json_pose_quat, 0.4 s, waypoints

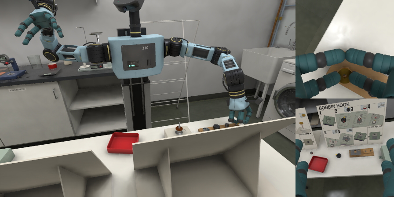R 316 -403 445, 86 1 -51, -7 -99 -14, 112, tips 19 -66 131, 19 66 131, -19 66 131, -19 -66 131. L 561 370 38, 32 17 -93, 45 -89 0, 0, tips 19 8 107, 19 -7 105, -19 -13 109, -19 14 109. Base. Camera 1021 -173 485, -87 20 -46, 25 97 -4
{"right": {"position": [0.316, -0.403, 0.445], "rotation": [0.043, -0.867, 0.064, -0.492], "gripper": 0.112, "thumb": [0.019, -0.066, 0.131], "index": [0.019, 0.066, 0.131], "middle": [-0.019, 0.066, 0.131], "ring": [-0.019, -0.066, 0.131]}, "left": {"position": [0.561, 0.370, 0.038], "rotation": [0.044, -0.956, -0.229, -0.179], "gripper": 0.000, "thumb": [0.019, 0.008, 0.107], "index": [0.019, -0.007, 0.105], "middle": [-0.019, -0.013, 0.109], "ring": [-0.019, 0.014, 0.109]}, "base": [0.000, 0.000, 0.000]}

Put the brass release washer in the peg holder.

{"left": {"position": [0.562, 0.369, 0.030], "gripper": 0.001, "thumb": [0.019, 0.007, 0.106], "middle": [-0.019, -0.006, 0.105], "ring": [-0.019, 0.007, 0.105]}}
